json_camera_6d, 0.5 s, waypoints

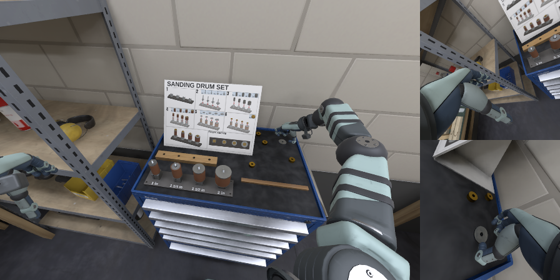R 361 -3 780, 0 73 68, -66 -51 55, 30, tips 13 10 91, 13 69 92, 5 37 62, -8 34 56. L -318 95 302, 0 72 69, 39 64 -66, 81, tips 13 10 103, 18 -89 104, 3 -89 105, -11 -90 102. Base. Camera 549, 0 -73 -68
{"right": {"position": [0.361, -0.003, 0.780], "rotation": [-0.754, 0.445, -0.484, -0.657, -0.512, 0.552], "gripper": 0.030, "thumb": [0.013, 0.010, 0.091], "index": [0.013, 0.069, 0.092], "middle": [0.005, 0.037, 0.062], "ring": [-0.008, 0.034, 0.056]}, "left": {"position": [-0.318, 0.095, 0.302], "rotation": [0.920, -0.273, 0.282, 0.392, 0.636, -0.665], "gripper": 0.081, "thumb": [0.013, 0.010, 0.103], "index": [0.018, -0.089, 0.104], "middle": [0.003, -0.089, 0.105], "ring": [-0.011, -0.090, 0.102]}, "base": [0.000, 0.000, 0.000]}

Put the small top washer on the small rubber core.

{"right": {"position": [0.362, 0.012, 0.794], "rotation": [-0.753, 0.445, -0.484, -0.658, -0.512, 0.553], "gripper": 0.031, "thumb": [0.012, 0.010, 0.091], "index": [0.012, 0.069, 0.092], "middle": [0.005, 0.037, 0.062], "ring": [-0.008, 0.034, 0.056]}, "left": {"position": [-0.319, 0.095, 0.303], "rotation": [0.920, -0.273, 0.281, 0.392, 0.636, -0.665], "gripper": 0.081, "thumb": [0.013, 0.010, 0.103], "index": [0.018, -0.089, 0.104], "middle": [0.003, -0.089, 0.105], "ring": [-0.011, -0.090, 0.102]}, "base": [0.000, 0.000, 0.000]}
